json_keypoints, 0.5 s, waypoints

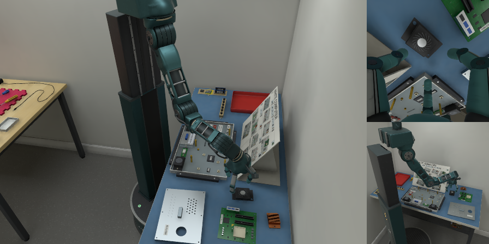R 551 -61 71, -1 1 -100, -67 -75 0, 83, tips 0 -50 152, 43 25 153, -43 25 153. Base. Camera 988 -775 1043, -57 55 -62, 72 69 -5
{"arm": {"points": [552.6, -62.1, 191.1, 585.2, -22.8, 70.9, 516.6, -99.9, 71.4], "thumb": [0.0, -50.0, 152.4], "index": [43.0, 24.8, 152.7], "middle": [-43.3, 25.0, 152.5]}, "base": [0.0, 0.0, 0.000]}

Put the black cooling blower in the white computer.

{"arm": {"points": [581.7, -53.0, 165.0, 623.1, -21.9, 45.0, 541.0, -85.1, 45.0], "thumb": [0.0, -50.6, 152.5], "index": [43.2, 24.9, 152.7], "middle": [-43.9, 24.7, 152.5]}, "base": [0.0, 0.0, 0.001]}
